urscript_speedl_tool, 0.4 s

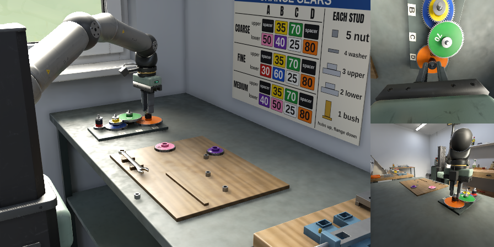R -136 441 1494, 0 100 0, -63 0 78, 22. Base. Camera 506, 0 32 95, 100 1 0

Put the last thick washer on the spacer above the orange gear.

speedl(in_tool([0.000, 0.000, 0.009, 0.01, 0.00, 0.00]), a=5)
rq_move(255)
set_base([0.000, 0.000, 0.000])
